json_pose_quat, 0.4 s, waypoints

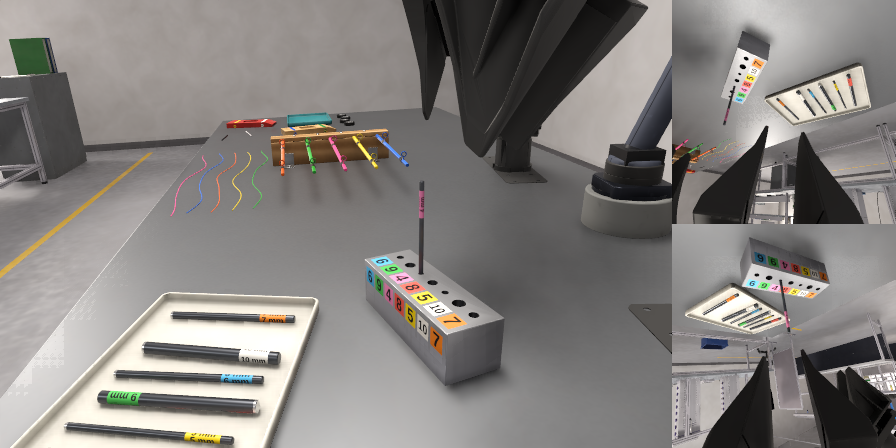R 256 155 980, 34 65 -68, -88 47 0, 32. L 260 363 997, 40 -33 -85, 72 69 7, 30. Camera 325 600 1039, 8 -93 -36, -100 -6 -5
{"right": {"position": [0.256, 0.155, 0.980], "rotation": [0.345, -0.472, 0.784, 0.208], "gripper": 0.032}, "left": {"position": [0.260, 0.363, 0.997], "rotation": [0.260, 0.385, 0.882, -0.073], "gripper": 0.030}}

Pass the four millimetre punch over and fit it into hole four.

{"right": {"position": [0.254, 0.152, 0.979], "rotation": [0.344, -0.473, 0.785, 0.207]}, "left": {"position": [0.260, 0.362, 0.997]}}
